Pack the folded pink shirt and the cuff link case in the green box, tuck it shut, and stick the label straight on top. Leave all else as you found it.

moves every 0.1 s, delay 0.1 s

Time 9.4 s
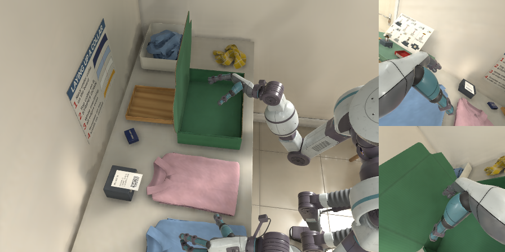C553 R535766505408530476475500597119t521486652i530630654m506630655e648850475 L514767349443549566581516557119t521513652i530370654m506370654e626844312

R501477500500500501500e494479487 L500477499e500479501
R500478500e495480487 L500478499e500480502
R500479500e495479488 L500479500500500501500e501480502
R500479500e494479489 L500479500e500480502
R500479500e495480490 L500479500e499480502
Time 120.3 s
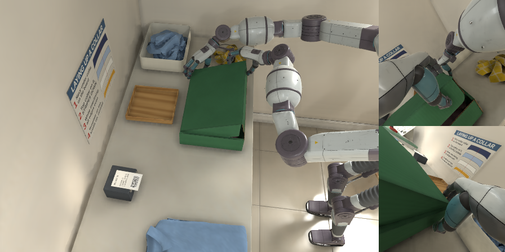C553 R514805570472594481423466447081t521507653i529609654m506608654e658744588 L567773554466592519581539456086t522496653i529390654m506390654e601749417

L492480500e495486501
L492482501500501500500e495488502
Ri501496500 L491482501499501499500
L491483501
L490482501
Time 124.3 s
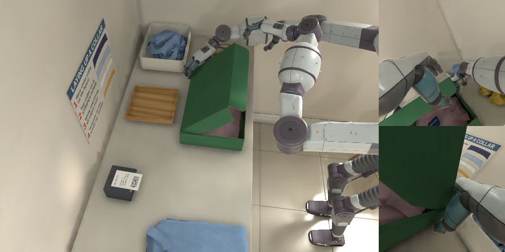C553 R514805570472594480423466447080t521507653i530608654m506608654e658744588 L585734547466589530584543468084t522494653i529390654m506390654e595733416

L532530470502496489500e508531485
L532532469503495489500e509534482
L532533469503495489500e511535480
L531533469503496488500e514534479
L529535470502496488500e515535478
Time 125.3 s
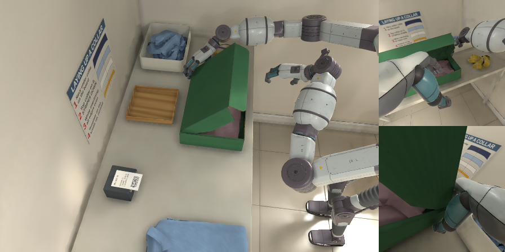C553 R514805570472594480423466447080t521507653i530608654m506608654e658744588 L611772522497592539598509485088t521496653i530388654m506388654e610768394

L494535499502497492500t500504500i500496500m500496500e514519487
L496523500501498495500t500506500i500493500m500493500
L498511500501499498500t500510500i500491500m500491500
Lt500509500i500493501m500489500
Lt500508499i500495500m500491500
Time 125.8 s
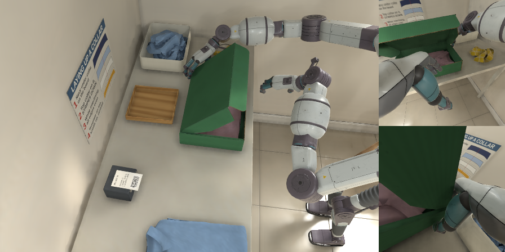C553 R514805570472594480423466447080t521507653i530608654m506608654e658744588 L610783522504591541599501488109t521507653i530377655m506377655e614774389

Lt500505499
hold
Lt509497502i500495499m500498500
Lt544470501i502485495m500487499
Lt571433485i504465482m500467492
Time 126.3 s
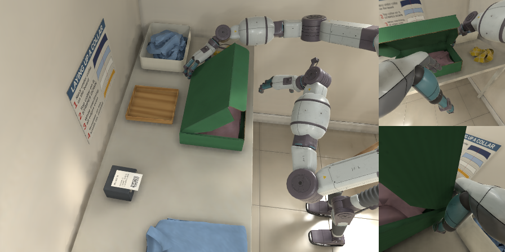C553 R514805570472594480423466447080t521507653i530608654m506608654e658744588 L610783522503591541599502488116t534506654i530369653m506369655e614774389

Lt565402460i506458472m500457485
Lt519393442i506461468m501455475
Lt484421453i504479480m501470479
hold
Lt482483490i501496495m500495494
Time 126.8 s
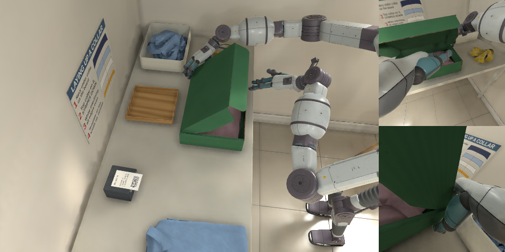C553 R514805570472594480423466447080t521507653i530608654m506608654e658744588 L610783522503591541599502488039t582379595i537327625m506312628e614774389

Lt490494497i501496495
L497502501500500499500
L490505501500501498500t499499499m500499499
L481510502500501497500t500499499
L471515502500501497500i500497496e498496491
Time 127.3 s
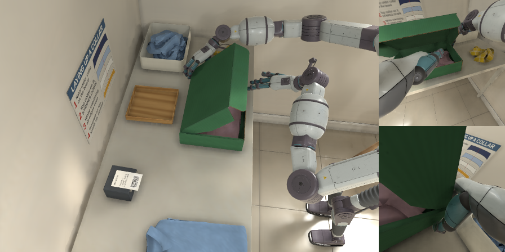C553 R515805570472594480423466447080t521507653i530608654m506608654e658744588 L606785522506591541599499487034t574372592i538326623m506310625e614774388

L466518503500502496500e497495491
Ri500501500 L464518503500502496500t501500500e497495492
L464519503500502496500e497497495
L464518503500502496500t499500500e497496497
L467519502500502496500t496499501e498497498
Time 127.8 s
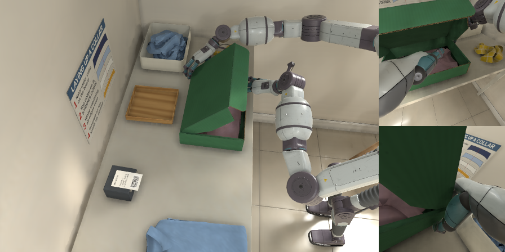C553 R515805570472594480423466447080t521507653i530609654m506608654e658744588 L587795524515591539598491483034t576373591i537326624m506310625e612771385

Ri500499500 L470519502500501497500e499498500
L474520502500501498500t495498500e500500501
L477520502501501498500t501500500e501501502
L482519502501500498500t501500500e502502501
L488519501
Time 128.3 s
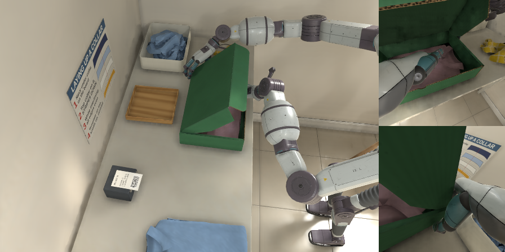C553 R514805570472594480423466447080t521507653i530608654m506608654e658744588 L574805525521590538597485481034t573372592i537326624m506310625e612771386

L493517501500500500500
L496515501t501500500
L498511501t499500500
L499508500t500501500
L499504500t497499500
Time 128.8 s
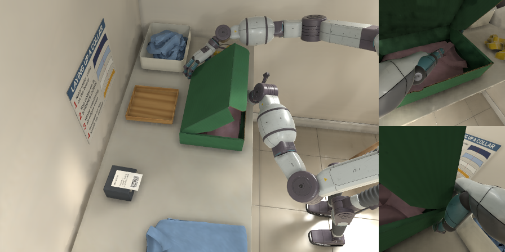C553 R515805570472594480423466447080t521507653i530608654m506608654e658744588 L572812525521590538597486481035t576374592i537326624m507310625e614773387

L500503500t497499500
Lt498499500
Lt501500500m498501501
Lt501500500
L499502500t499500500
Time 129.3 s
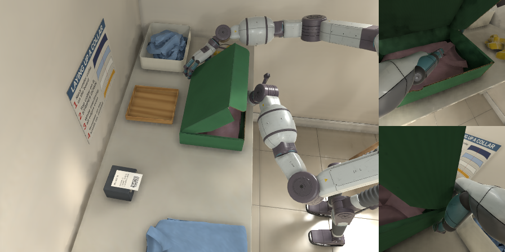C553 R515805570472594480423466447080t521507653i530608654m506608654e658744588 L572812525520590538597487481034t574373592i537326624m507310625e614773387

L499504500t498499500
L500505500t499500500m498501502
L500506500
L499506501m497502502
L498506503m497501501
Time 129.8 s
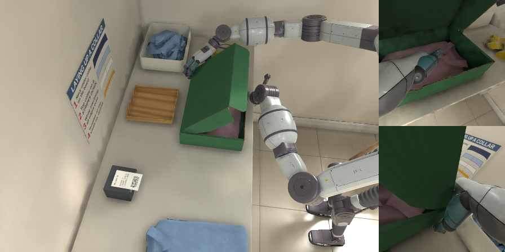C553 R515805570472594481423466447080t521507653i530608654m506608654e658744588 L572813525518590538598488481034t572372592i537326624m508309625e614774387

L497505505m496501501
L496505506m497502503
Ri500500501 L496504506
L496504506
Lm499505505
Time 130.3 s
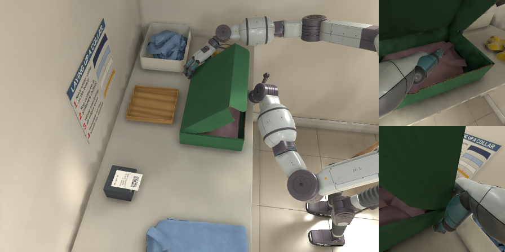C553 R515804570472594480423466447080t521507653i530609655m506608654e658744588 L571813528517591538598489482035t573372592i537326624m504308623e614774390

Lm500505505
L499504502
Ri500500499 Lm501505506
Lm501505506
Ri500500499
Lm502506507
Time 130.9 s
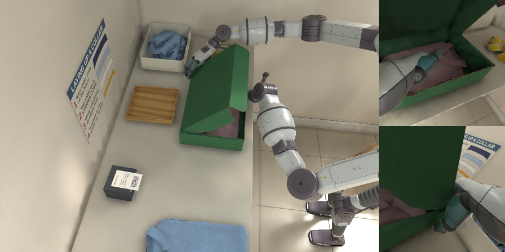C553 R515805570472594480423466447080t521507653i530609654m506608654e658744588 L570813528517591538598489483034t573372592i537326624m505309624e614774390

L500502501
Ri500499500 L498498501e495494501
L498493501m502506507e493492501
L499488501e493492500
L504485500m502503503
L510484498500501500500m500498497
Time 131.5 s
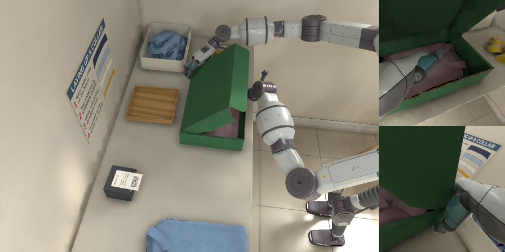C553 R514805570472594480423466447080t521507653i530608654m506608654e658744588 L570809529520590538597486482031t573372592i537326624m507315631e612771390

L517482496500500501500m499496495
L523479495500499501500m499495495
L527477495500499502500e500499494
L532478495500499503500m500499499e500500495
L537477495500498504500e502501497
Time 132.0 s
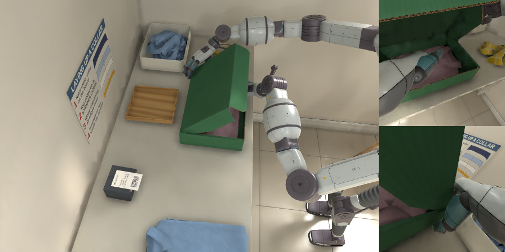C553 R514805570472594480423466447080t521507653i530608654m506608654e658744588 L581799526517591539598490483034t573372592i537326624m506310626e612771387

L541477495500498504500e503503500
L542477495500498505500e502503503
L542479495500498505500e502504506
L537480496500498504500e501503509
L530483497499499503500e501501510
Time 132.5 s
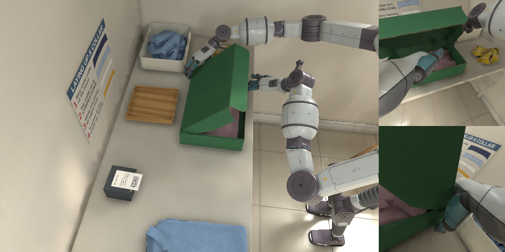C553 R514805570472594480423466447080t521507653i530608654m506608654e658744588 L601786524506591541599499487034t573372592i537326624m506310626e614773388

L520490498499500502500e500500507
hold
hold
hold
hold
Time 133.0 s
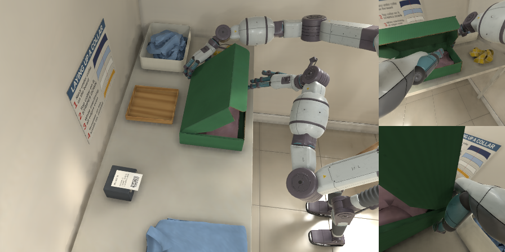C553 R514805570472594480423466447080t521507653i530608654m506608654e658744588 L608783523504591541599502488034t573372592i537326624m506310626e614773390

Lt505503502i500499499m500501501
L501500500t523525515i498510510m500510509
Lt525560538i495525521m500528521
Lt497594554i493539526m499540524
Lt444611548i495530518m499538517
